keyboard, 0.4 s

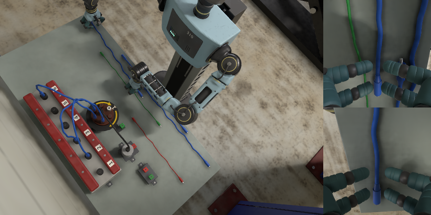R -188 1252 924, 0 100 0, -82 0 -58, 20, tips 19 -18 109, 19 18 109, -19 18 109, -19 -18 109. L 79 1251 537, 0 100 1, 83 -1 56, 12, tips 19 15 107, 19 -14 107, -19 -14 106, -19 14 107. Base. Camera 1263, 16 93 32, 98 -17 0

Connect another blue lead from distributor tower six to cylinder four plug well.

R> f10 L> f10 s1 z3 thumb 0 4 4 index 0 -8 5 middle 0 -8 5 ring 0 8 5
